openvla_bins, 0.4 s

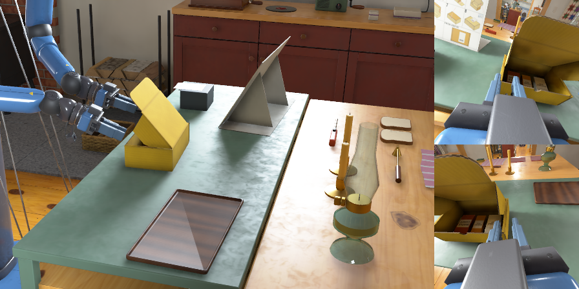R -291 -33 1820, 90 41 12, -3 33 -94, 26. L -280 -127 2030, 94 35 -1, -15 35 -93, 26. Base. Camera 819, 3 -92 -40

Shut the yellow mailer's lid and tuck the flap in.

128 127 114 115 100 135 70 119 119 115 142 135 142 205 128 128 128
